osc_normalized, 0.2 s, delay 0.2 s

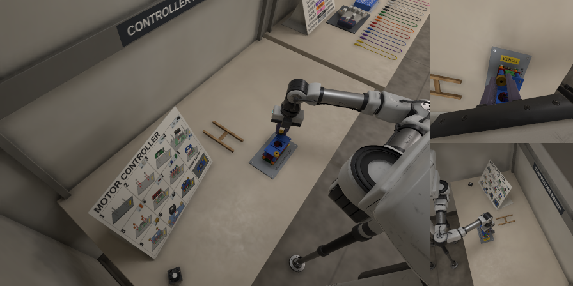R 571 -201 95, 0 0 -100, -80 -60 0, 21. Base. Camera 291 412 900, 42 -38 -83, -64 -77 2

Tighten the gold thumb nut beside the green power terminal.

[0.000, 0.000, 0.000, -0.005, -0.001, -0.660, 1.00, 0.000, 0.000, 0.000]
